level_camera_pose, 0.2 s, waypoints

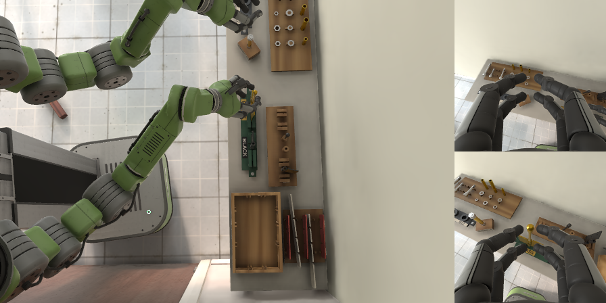R 58 1075 301, 62 73 27, 44 -4 -90, 20, tips 19 -18 146, 18 18 147, -18 13 146, -18 -13 146. L 57 940 479, 71 69 17, 22 1 -98, 11, tips 18 13 146, 18 -14 147, -18 -14 146, -18 14 146. Camera 1261, 0 99 14, 100 0 0
R515769325562573527544496410020t500500500i500500500m500500500r500500500 L514735370571569517522501402011t500500500i500500500m500500500r500500500

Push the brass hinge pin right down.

R515768325563573528544496410021t500499500m500505501r500497500
